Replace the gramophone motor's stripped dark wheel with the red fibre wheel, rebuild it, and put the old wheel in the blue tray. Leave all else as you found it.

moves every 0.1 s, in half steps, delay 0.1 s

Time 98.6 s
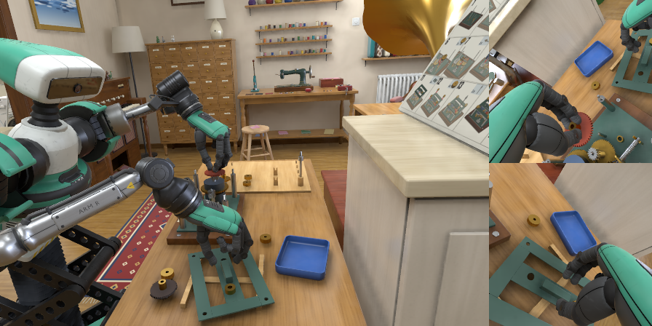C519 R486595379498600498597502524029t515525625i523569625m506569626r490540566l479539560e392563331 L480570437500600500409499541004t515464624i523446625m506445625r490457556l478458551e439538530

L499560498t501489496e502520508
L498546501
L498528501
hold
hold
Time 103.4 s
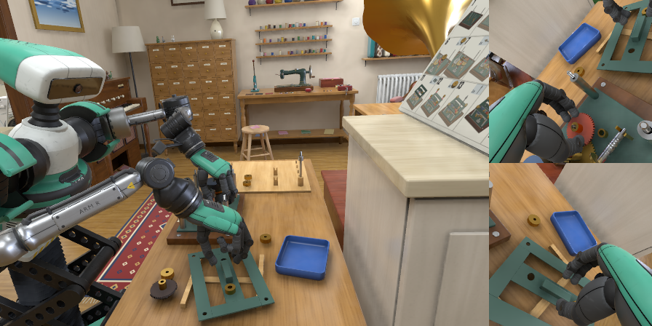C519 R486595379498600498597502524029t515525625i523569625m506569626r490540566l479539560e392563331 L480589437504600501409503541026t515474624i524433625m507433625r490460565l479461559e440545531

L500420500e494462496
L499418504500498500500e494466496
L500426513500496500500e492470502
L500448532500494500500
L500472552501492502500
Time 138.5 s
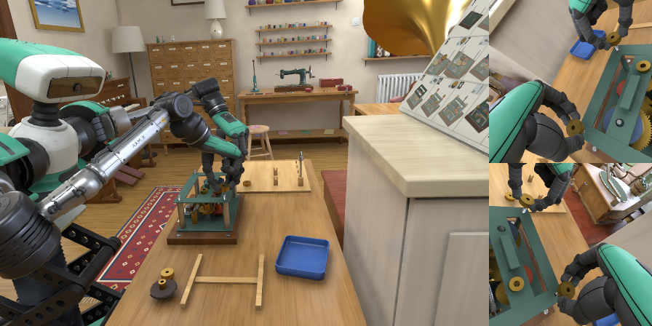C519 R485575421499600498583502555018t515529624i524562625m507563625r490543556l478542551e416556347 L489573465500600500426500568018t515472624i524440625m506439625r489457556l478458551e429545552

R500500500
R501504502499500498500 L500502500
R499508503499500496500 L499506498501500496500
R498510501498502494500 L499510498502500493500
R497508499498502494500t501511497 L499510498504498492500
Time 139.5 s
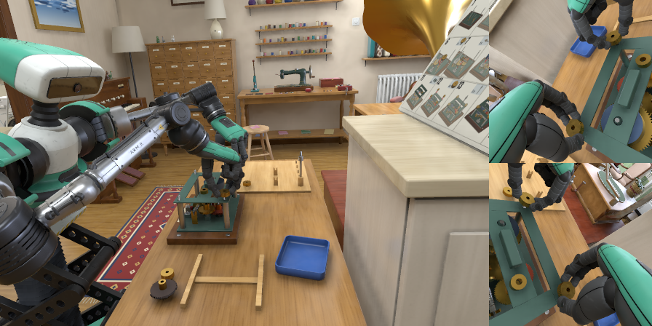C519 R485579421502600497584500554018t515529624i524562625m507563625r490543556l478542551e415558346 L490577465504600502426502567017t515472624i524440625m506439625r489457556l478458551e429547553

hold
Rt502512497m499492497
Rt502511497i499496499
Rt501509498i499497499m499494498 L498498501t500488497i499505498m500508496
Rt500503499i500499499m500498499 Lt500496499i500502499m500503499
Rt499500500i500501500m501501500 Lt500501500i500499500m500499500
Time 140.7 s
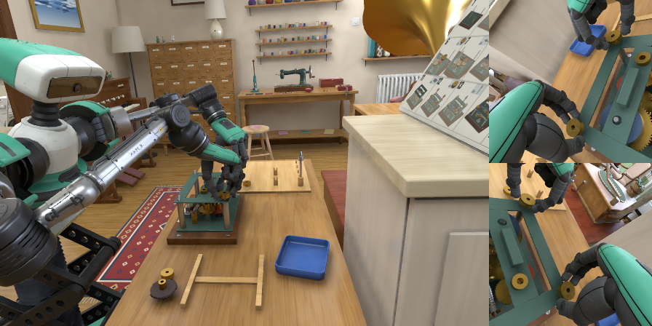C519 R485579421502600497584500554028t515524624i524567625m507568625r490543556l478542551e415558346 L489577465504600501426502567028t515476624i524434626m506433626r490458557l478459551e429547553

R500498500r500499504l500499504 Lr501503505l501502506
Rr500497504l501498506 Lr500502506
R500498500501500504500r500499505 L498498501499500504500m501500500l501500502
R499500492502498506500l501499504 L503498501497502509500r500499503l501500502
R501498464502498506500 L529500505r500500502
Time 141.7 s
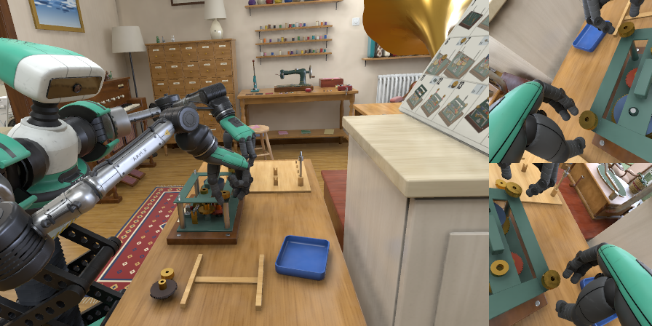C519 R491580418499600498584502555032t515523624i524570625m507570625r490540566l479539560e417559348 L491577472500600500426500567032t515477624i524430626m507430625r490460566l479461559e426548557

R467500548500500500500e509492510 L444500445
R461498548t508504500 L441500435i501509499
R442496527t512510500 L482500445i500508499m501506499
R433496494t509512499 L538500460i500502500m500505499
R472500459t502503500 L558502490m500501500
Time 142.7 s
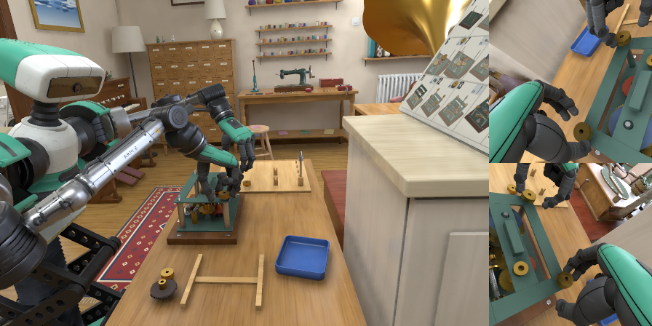C519 R485579414498600498583503555034t515524624i524575626m507571625r490540566l479539560e413559344 L495577467500600500426500567033t516479625i524430625m507430625r490460566l479461559e430548552

R522500554i500497500m500500501 L450498521t499499500
R483498556m500502501 L448498477t501500500
R467500548i500501500e509494508 L444500445
R461500548t508503501 L442500437i501510499
R444498527t512509501 L482500445i500508499
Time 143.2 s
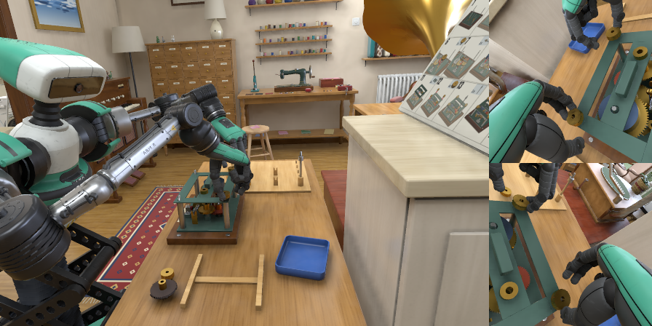C519 R487580424498600497584503555040t506515624i524569625m506570625r490540566l479539560e418558349 L485577465501600500426501567036t515476624i524428626m506423627r490460566l479461559e428547554

R435496494t509511500 L540498460i500502500m500505499
R470498459t502503500 L558502490i500499500m500501500
R517500442t499499500 L547502521e501500497
R540498435 L540498540e490498514
R543500433m498492498 L541498548
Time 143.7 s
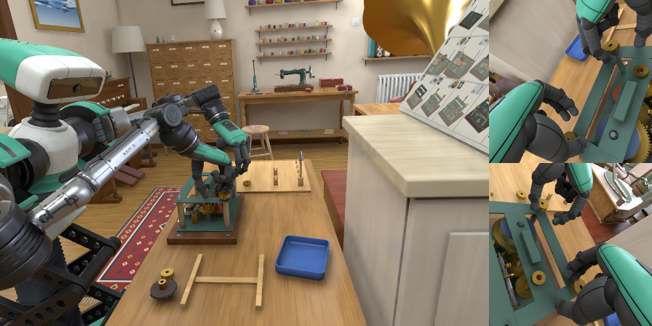C519 R482579419499600498583502556037t516524625i525575626m507578627r490540566l479539560e413559344 L492577463499600500426500567037t522482625i524430625m507430625r490460566l479461559e431547550

R552504473m499489498 L514500554t491493499
R555504522t499500500i498489499m500497499 L473500553
R524500553i500497500 L450498521t499499500
R484498556m500502500 L446498477t501500500
R467500548i500501500 L442500445
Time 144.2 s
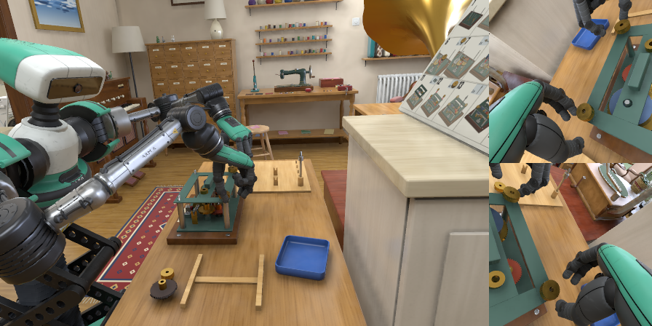C519 R490580421498600497584503555033t508521624i524569625m506569625r490540566l479539560e418559349 L489577471501600499425501566035t514476624i522422626m507430625r490460566l479461559e426548556

R461500548t508503500e509494510 L441500435i501509499
R444498527t512509500e489494487 L484500444i500508499
R435496494t509511499 L540498460i500502500m500505499e535490451
R470498459t502503499 L558500490m500501500
R517500442t499500500 L547500521i500499500
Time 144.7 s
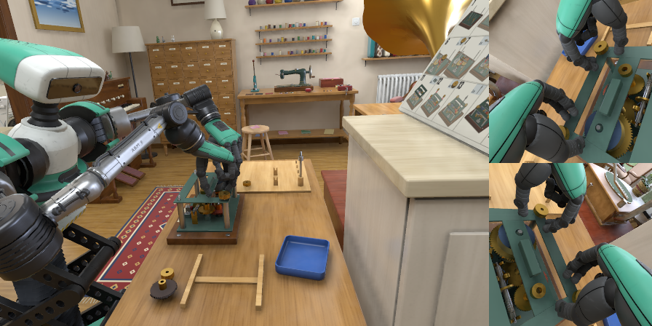C519 R478580425499600497584502555030t517525624i524570625m506570625r490540566l479539560e414558345 L488577459500600500426500567030t515476624i524431625m507430625r490460566l479461559e432546549

R538500435 L541500541i500499500
R543500433m498492499 L541500548
R552502473t499499500m499489498 L514500554t491493499
R555504522i498489499m500497500 L471500554
R523500551i500496500 L450498521t499499500
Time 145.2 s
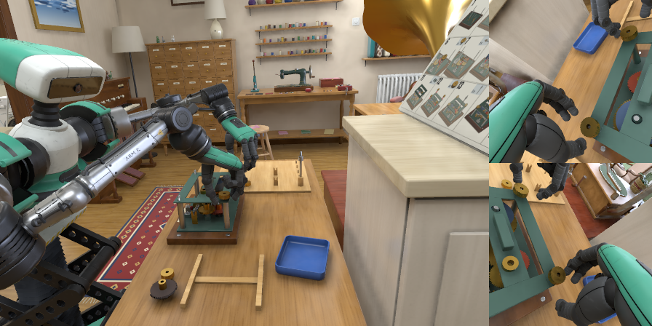C519 R490580416498600498583503555030t515524624i524570625m506568625r490540566l479539560e416559346 L493578471500600500426500567031t514476624i524430625m507430626r490460566l479461559e427548555

R484498556i500499500m500501500 L448498477t501500500e495490504
R468500550i500501500m500501500 L444500445
R461500548t508503500 L441500435i501509499
R444498527t512510500 L482500445i501508499
R435496494t509511499 L540498460i500502500
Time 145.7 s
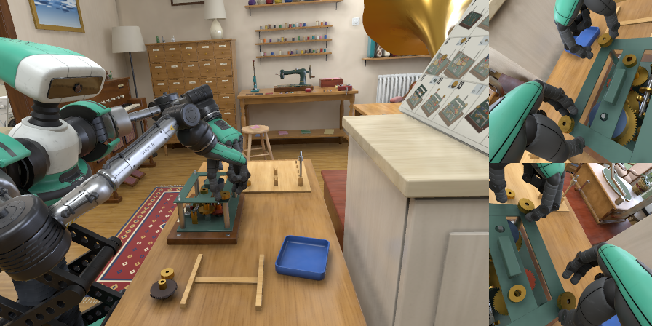C519 R484580426499600498584502555035t513520624i524570625m506570625r490540566l479539560e418559349 L482578462500600500426500567032t515476624i523430625m507428626r490460566l479461559e429547553

R470500459t501503500 L558502490i500499500
R516500440t498500500 L547502521
R540498435e481496481 L540498540i500499500
R545500433t498499500m498492498 L540500546t495499500e492500513
R552502473m499489497 L512500555t490493499
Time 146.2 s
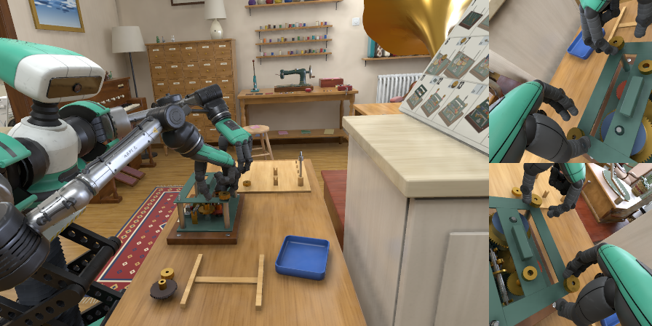C519 R482579417499600498583502556037t515525624i526578626m507575627r490540566l479539560e412559343 L493578465500600500426500567038t521483625i524430625m507430626r490460566l479461559e431548550

R555504522t500499500i498489498m500497499 L474498555t495494499
R522500554i499497499 L450498521t499498500
R484498554m500501500 L448500477t501500500
R469500548 L442500445
R463500548t508503501i500501501 L442500437i501509499
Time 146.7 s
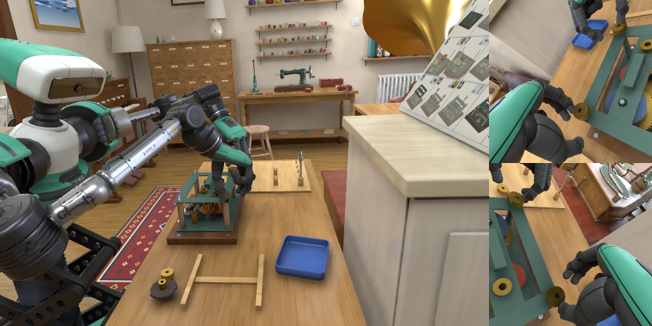C519 R488580423498600497584503555038t506516624i523569625m506569625r490540566l479539560e418558349 L487578467501600500425501567037t514476624i523425626m506424627r490460566l479461559e427548556

R444498527t512509501m500501501 L484498444i500508499
R435496494t509511500 L540498460i500502500e535490451
R470500459t501503500 L557502488i500499500
R517500442t498500500 L547500521
R540498435e479496482 L541500541i500499500
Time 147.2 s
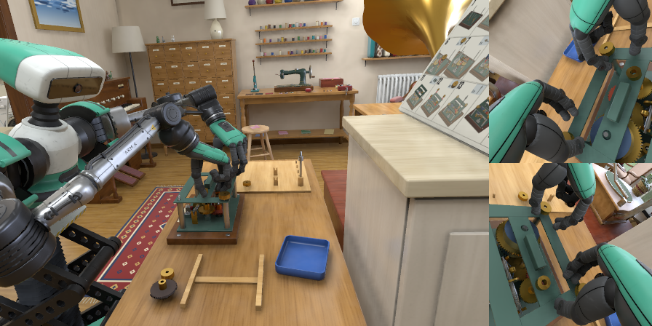C519 R479580422499600498583502556033t517525625i523570626m508577627r490540566l479539560e413559344 L491578461500600500426500567032t520477625i523430625m507430626r490460566l479461559e432547549

R544500435m498492498 L541500548
R552502473m498489497 L514500554t491493499
R555504522i498489499m499497499 L471500554
R523500551i500497499 L450498521t500499500
R484498556m501501500 L448498477
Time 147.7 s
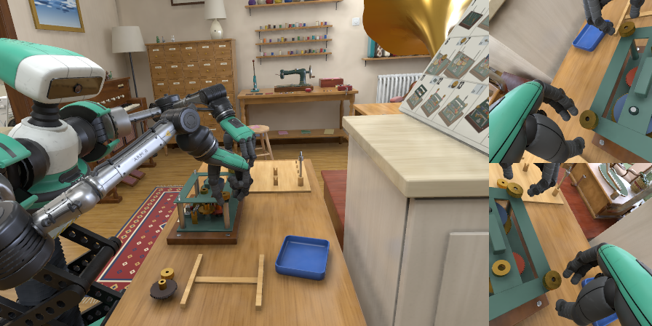C519 R490580419498600498583503555030t515524625i523569626m506569625r490540566l479539560e417559348 L490578472501600500426501567032t514476624i523428626m507430626r490460566l479461559e426549557

R468500550 L444500445
R461500548i500501500 L442500437i501509499e515488481
R444498527t513509499 L482500445i501508499e525488467
R435496494t509511498 L540498460i500502500e535492451
R472500459t502502499 L557502488i500499500e523500467
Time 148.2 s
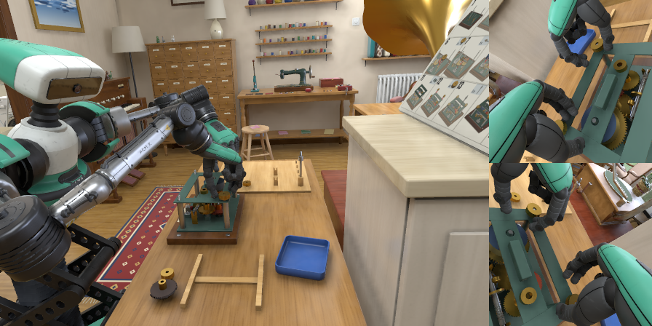C519 R480580427499600497584502555031t516524624i524570625m507570625r490540566l479539560e416559346 L484578461501600500426500567031t515476624i524431625m507430626r490460566l479461559e431546550

R516500440t498499500 L547502521e503506497
R540498435 L541500541i500499500e492506513
R543498431 L542498545
R540502460m498489498 L523498539t491493499
R532504496i498489499m499497500 L493500530
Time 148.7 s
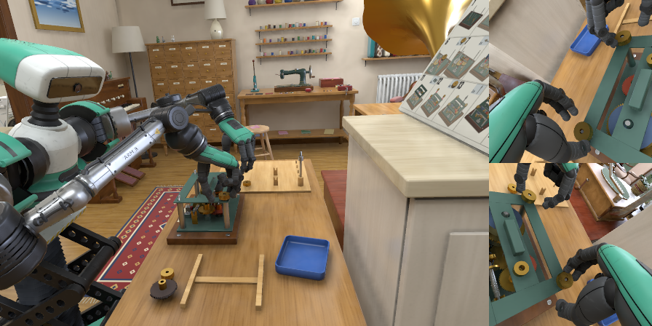C519 R486580413498600498583503555032t515524624i524573626m507570625r490540566l479539560e412559343 L496578468500600500426500567032t515477625i524430625m507430626r490460566l479461559e430548551

R519500515i499496499 L483498520t500499500
Ri500499500m500501500
Ri500501500m500501500
hold
hold
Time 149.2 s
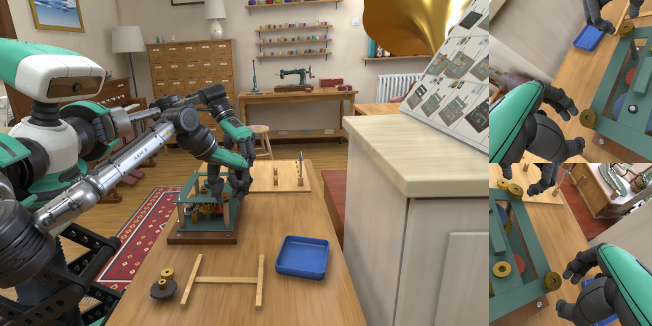C519 R488580415498600497584503555030t515524624i523569625m506570625r490540566l479539560e414559345 L494578470500600500426500567031t515476625i524430625m507430626r490460566l479461559e428548554

hold
R513500515500498500500 L487500519500498500500
R522500529500496500500 L475500527500496500500
R504500539500496500500 L465502503500494500500
R478500543500496500500 L459500463
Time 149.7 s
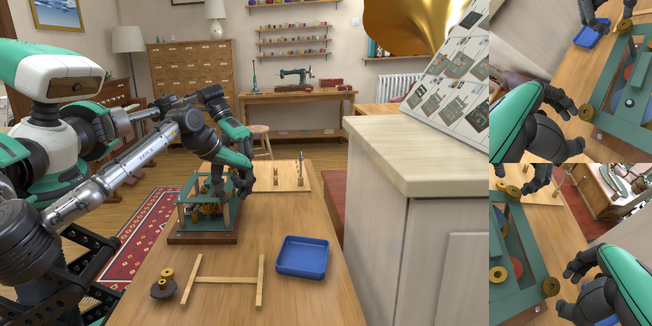C519 R491580419498600498583503556031t515524624i523570625m506570625r490540566l479539560e418559349 L491578473500600500425500566031t515476625i524430625m507430626r490460566l479461559e426548557

R465500547502494499500e506496504 L449500439501496502500
R457500550502494499500t508503501 L442500431501498502500e519486475
R438496524502494499500t514508501 L484500444501498502500i501508499e526486464
R434494490t512512500 L541498464500496500500i500502500m500505499
R473500456500496500500t502503500 L559500493500496500500m500501500
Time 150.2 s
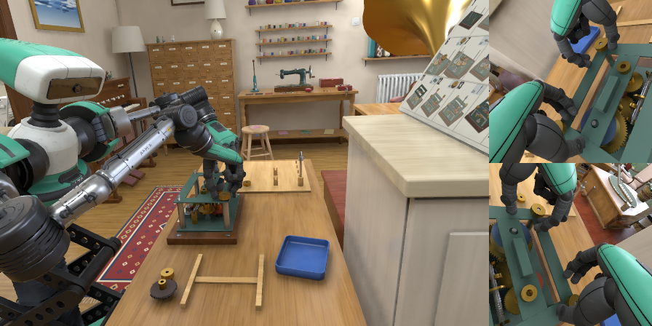C519 R480580426499600498580502560032t516523625i523570625m506570625r490540566l479539560e415559346 L485578460500600500422500562031t515476625i524431625m507430626r490460566l479461559e431546549

R521502443500494500500t498500500 L546502525500496500500i500499500
R545498437500494500500 L538500545499494498500
R549500438498498501500m498493499 L538500551499494498500
R552502479498498501500m499491498 L507498554499494498500t492493499
R552504529501496502500i498491499m500498499 L464500552500494500500
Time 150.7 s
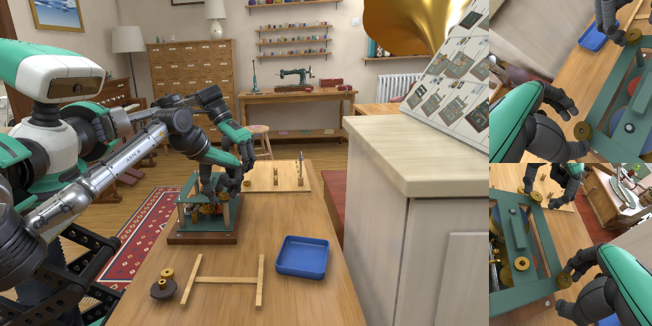C519 R486580414499600498577502564033t515524625i524574626m506571626r490540566l479539560e413560344 L495578468500600500419500559033t516478625i524430625m507430626r490460566l479461559e429548553

R516500556500494500500 L446498515t499499500
R477498552i500499500m500501500 L452498469500496500500t501500500e503490495
R460500545499496498500i500501501 L452500438501496502500e519484475
R455500542502494499500t509503500i501501500e501494502 L449500428501498502500i501508499e523484467
R439498518502494499500t512509500 L492500442501498502500i500508499m501505498
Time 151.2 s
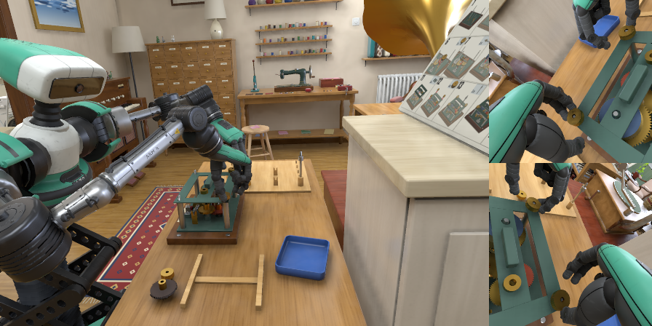C519 R486581425499600498574502567041t508514625i523572626m506570625r490540566l479539560e418560349 L484578463500600500416500554034t515476625i524429625m506424627r490460566l479461559e429546553

R434494484500494500500t511513499 L543500465500496500500i500502500m500507498
R473498456500496500500t503505500 L555502501500494500500i500499500m500501499
R524500446501496502500t499500500 L542500531500494500500
R551500443501494502500t497498500 L534500548500496500500i500499500
R561500440m498495499 L532500555500494500500
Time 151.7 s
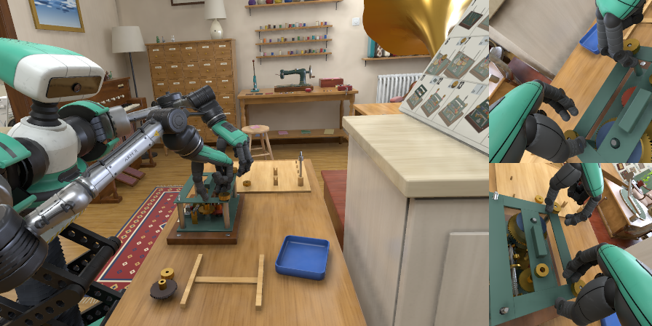C519 R480580420499600498570502571034t517525624i524570625m508578627r490540566l479539560e413560344 L492578463500600500414500551034t521479625i524430625m506430625r490460566l479461559e431546550

R560504483498498501500i498498500m498490498 L501500554500494500500t492494499
R548504533498496501500i497491499 L460500545500496500500t497496499e460498551
R510500556i499497500m500499500 L446498507500496500500t500499499
R472496549499496498500m501501500 L455498464500494500500t501500500
R456498540501496497500i500501500 L459498433
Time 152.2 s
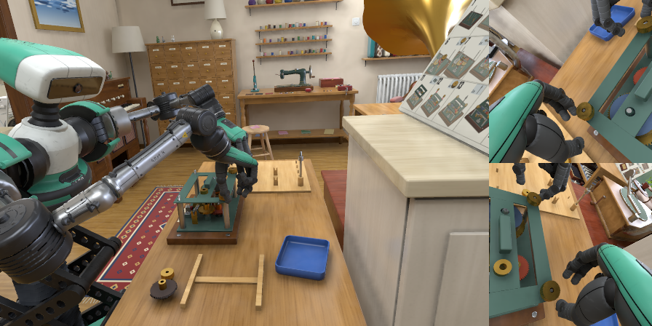C519 R489581423499600497568503574032t507521624i524569625m506569625r490540566l479539560e418560350 L488578471500600500411500545033t514476624i521425626m506430625r490460566l479461559e427546556

R449500538502494499500e496496495 L458500421501500502500
R434496511502494499500t512506501 L494498437501498502500i501510499m501502500
R430494479500494500500t517511501 L542498467500496500500i500503500m501508499
R479496454500496500500t507505500 L555498507500496500500i500501500m500502500
R533502452501496502500t502500500 L539502536500496500500i500499500e492500513
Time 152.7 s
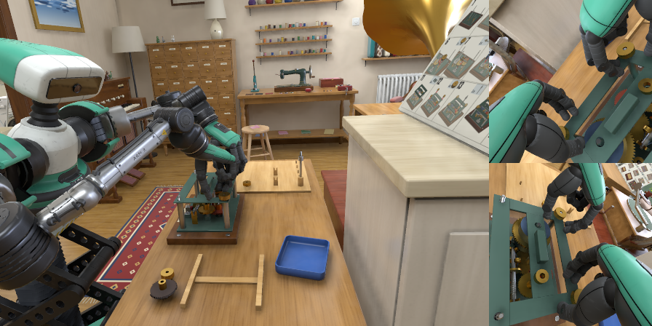C519 R477580423500600497564502577030t515525624i524570625m507570625r490540566l479539560e412560344 L489578459500600500410500543031t515476624i524431625m506430625r490460566l479461559e433545546

R559502449501496502500 L529500551499494498500e481496527
R565500447498498501500m498494499 L527500556499494498500
R558502490497498499500m498491498 L495500556500494500500t490494499
R540504540500496500500i498490499m499497500 L457502541
R496500547i500497500m499500500 L461498496500498500500t499499500
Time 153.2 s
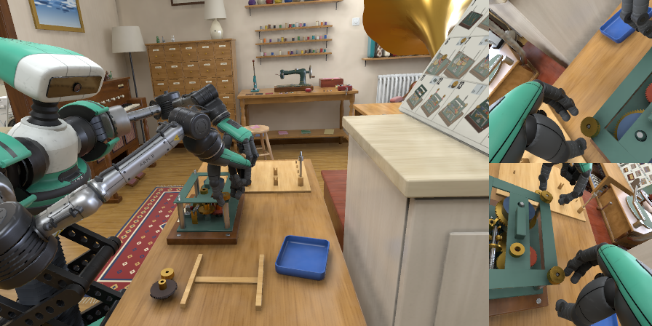C519 R490581417499600498560502580031t516524624i524571625m506569625r490540566l479539560e418560349 L492579471499600500408499539031t514477624i524430625m506430625r490460566l479461559e427546555

R456496521i500499500m500501500 L487496454t501500500
R457498497i500501500 L502498449
R478500497 L499498471
R496500501
R501500504498500501500
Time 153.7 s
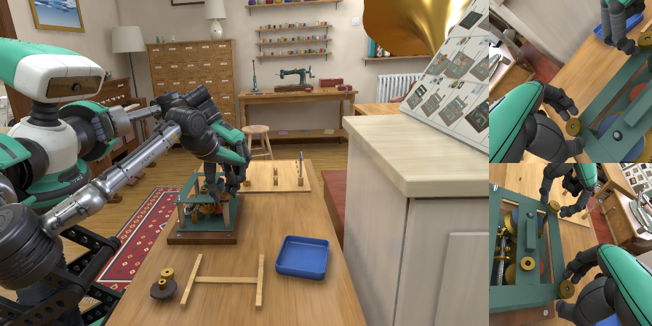C519 R484580420499600498560502580031t515523624i523570625m506570625r490540566l479539560e416561347 L489578465499600500408499538031t515476624i524430625m506430625r490460566l479461559e430545550

hold
Rt500502500i500498500m500498500 Lt500497500i500503500m500503500
Rt500505500i500495500m500496500 L499500498t500495500i500505500m500505500
Li500505500m500505500
Rt500504500i500495500m500496500 Lt500496500i500505500m500505500
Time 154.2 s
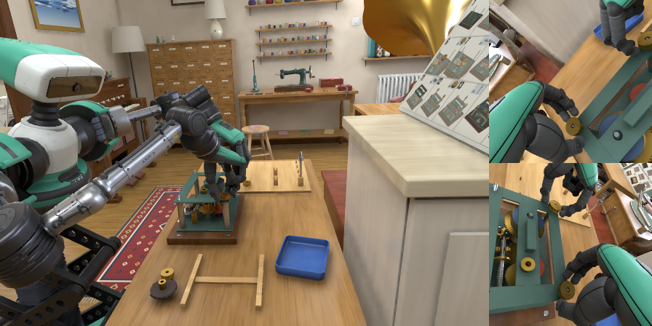C519 R485581421499600497560503580026t515526624i523567625m506567625r490540566l479539560e416561347 L489578465500600500408500538024t515473624i524434625m506434625r490460566l479461559e430545550

Rt500504500i500495500m500496500 Lt500496500i500505500m500501500
Rt500499500i500495500m500496500 Lt501500500i500501500
Ri500497500m500496500 Lt501491498i499504499m500505498r500500499l500500499
Rt500505499m500499499 Lt502482494i498508497m500510496r500500497l500500497
Rt501516496i499493498m500495498r500501498l500501498
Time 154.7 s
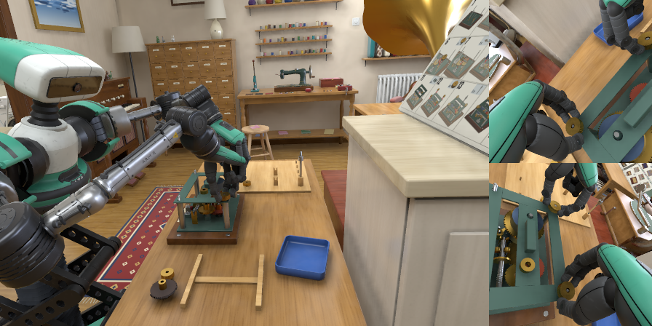C519 R485581421499600497560503580021t515527624i524562626m506563625r490540566l479539560e416561347 L489578465499600500408500538019t515470624i524436625m507436625r490460565l479461558e430545550

Rt502525492i498489496m500491496r500500497l501500497 Lt501482494i499509497m499510496r500500497
Rt502525491i498487495m500489495 Lt501483495r500500497l501499498
Rt502525491i498486495m499488495r500500497l501500497 Ll501499498
Rr500500497 Lr500500497l501499498
Rl500500498 Lr500499497l500500498
Rr500500497l500500498
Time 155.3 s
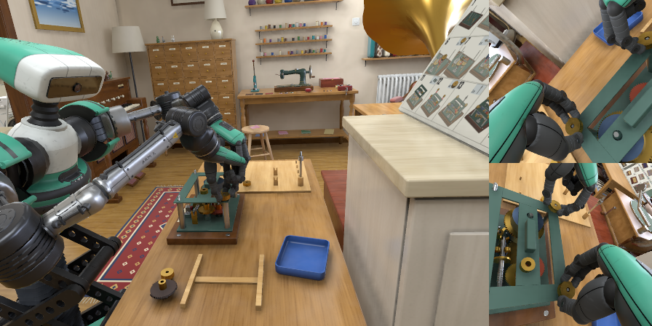C519 R485581421499600497560503580016t515530624i524561625m505562624r490540561l479539555e416561347 L489578465500600500408500538018t515470624i524437625m506436625r490460559l479460554e430545550

Lr500499497l500500498
Rr500501497l500501498
hold
R501498502 Lr500499499l500499499
Rr499501499l500501499
hold
Lr499498499
Rm500490496r500501499l500501499
R501498502500512500500 L500498500500512500500
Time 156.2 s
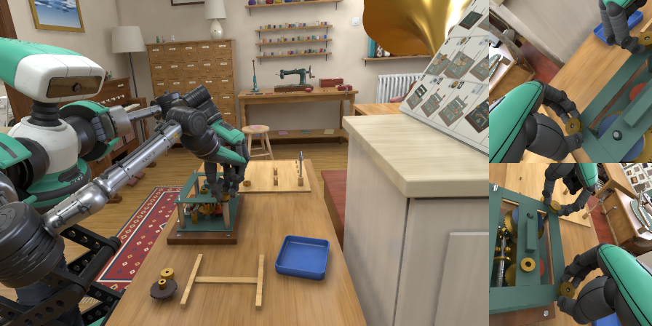C519 R485581421499600497560503580016t515529624i524561625m505561624r490541557l478541552e416561347 L489578465500600500408500538018t515470624i524437625m506436625r490457556l478459551e430545550

R501498502500534500500 L500498500500534500500
R499498503500560500500e492484490 L500498500500560500500e490512516
R499500503499582498500 L500498500498582501500
R500500500501588497500 L498498501498588501500t499482494i498509498
R500500500501582497500t509525491i497490496m500488495r500501499 L498498501497580499500t496481493i498510497
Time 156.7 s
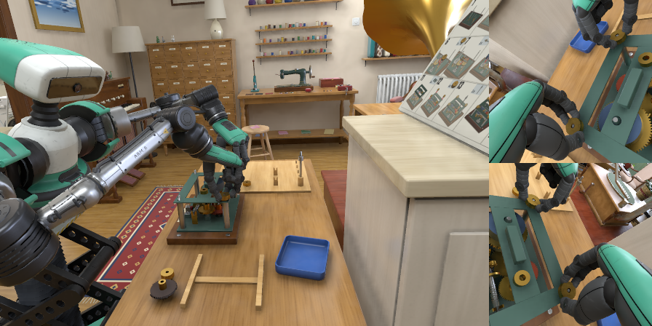C519 R485581421499600497589502545016t509530624i524559625m506563625r490542556l478542551e416558347 L489578466499600500434499575017t519469624i524437625m505438625r490457556l478459551e430549552

R500498500500560500500 L497498499499558498500t494480492i498512496m501509496
R499498498500530500500t513525491m500487494 L497498499500530500500t493478491i498514495m501511495
R501500497500510500500 L500498500500510500500t493478491i498511496
Rt515525491i498490496m499486494 Lt492478491
hold
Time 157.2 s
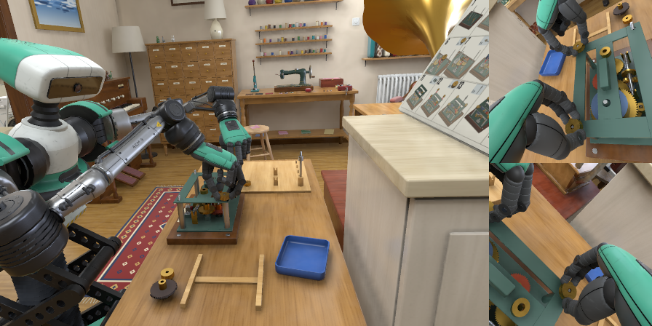C519 R485580421500600498599500513016t508530623i524559625m507563625r490543556l478542551e418557349 L489578465500600500463500593015t520468624i523439625m506437625r490457556l478459551e431552551

Rt508513497i499495498m499493497 Lt495489497i499505499m500506498
Rt499500500i499500500m501500500 Lt501500500i501500500m500501500
Rt499499500i500501500m501501500 Lt500501500i501499500m500499500
Rt499499500i500502500m501502500 Lt500501500i500499500m500498500
Rt500499500i500502500m500502500 Lt499502500i500498500m500498500
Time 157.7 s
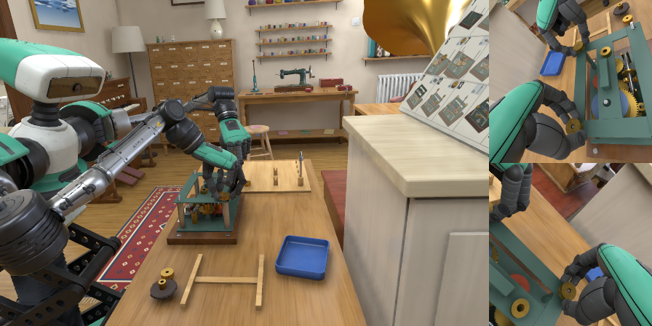C519 R485580421500600498599501512020t507528624i524561625m507565625r490543556l478542551e418557349 L489578465500600500463500593019t522470624i524437625m506435625r490457556l478459551e431552550

Rt501498500i499502500m500503500 L500498500t499502500i500498500m500497500
Rt504493500i500509500m500506500r500499504l501498502 Lt496507500i500493500m500494500r500502504l500501502
R498498501t505495500i499511500m500504500r500499503l500499503 Lt495506500r500501503l501502505
R498498501t505497500i500508500r500498507l501498506 Lt495505500r500502507l500501504
Rt504500500i500502500m499501500r500499504l500500504 Lm501499500r500500504
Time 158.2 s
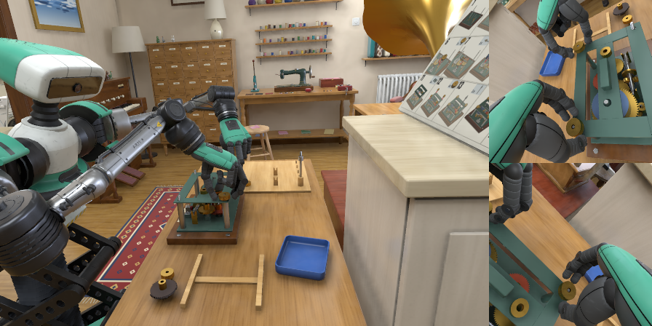C519 R485580421500600498599501512034t512522624i524572625m507570625r490541560l478540554e418557349 L489578465500600500463500593032t517477624i524430625m506429625r490458560l478460555e431552550

R500496500l500499502 L500496500r500500504l500500502
R498490501r500500502l500500502 L500490500t499500500r500500502
R498478501r500500502 L500480500500498500500r500500502
R497464499500498500500 L498468501500494500500r500500502l501500502e498480501
R494460494500496500500r500500502l500500501 L501464508500490500500r500500502
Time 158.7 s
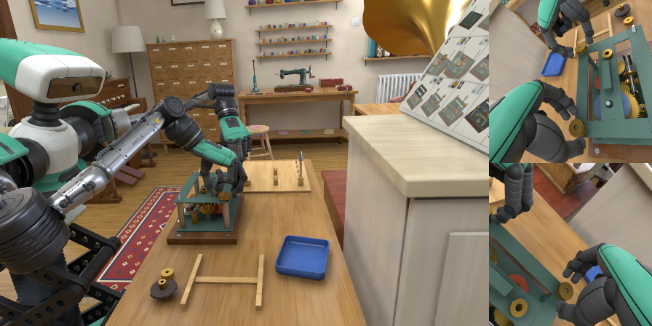C519 R485576421500600498599501513033t514523624i524571625m506571625r490541564l478540558e419555350 L489575465500600500462500592033t515477624i524430625m507429625r490459564l478460557e431550550

R487464485500494500500l500500501 L504470520500486500500
R479478473500494500500e477488476 L511484532500482500500r500501501l500500501
R469498462500494500500r500500501 L514502548500476500500
R458518448501494502500l501499501 L517520558500470500500l500501501
R448530437501492502500 L517532560500468500500
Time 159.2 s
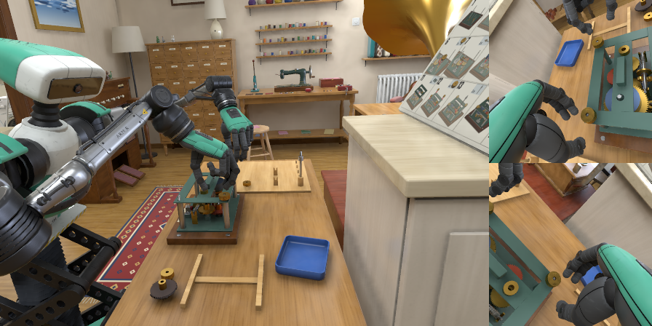C519 R478573413499600498598501518033t514523624i524571625m506571625r490541566l478540559e411554342 L492573475500600500445500584033t515477624i524430625m507429625r490459566l478461559e427549556

R443536428500490500500 L518540555500468500500
R440540425500488500500 L517546553500468500500
R440540425499488503500 L515552552500466500500e471508528
R440542427499488503500 L514554550502466499500
R447542433501490502500 L512550544502468499500
